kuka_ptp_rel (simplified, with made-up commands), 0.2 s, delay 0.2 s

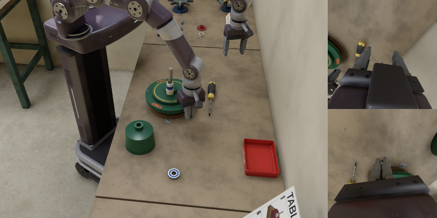R joints -10 59 24 60 0 37 -139, 539 -102 52, -1 0 -100, -51 -86 1, 8. L joints 8 53 2 86 0 38 127, 532 256 153, 0 0 -100, 70 71 0, 64. Torso joints 789. Base. Camera 1015 -925 944, -44 60 -67, 81 58 -1

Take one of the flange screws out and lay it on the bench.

R: PTP_REL {A1 -0.02, A2 0.97, A3 -0.08, A4 -0.63, A5 -0.03, A6 -0.27, A7 0.04}
R: GRIP(0.2)
L: PTP_REL {A1 0.21, A2 0.04, A3 0.01, A4 -0.03, A5 0.48, A6 -0.04, A7 -0.50}
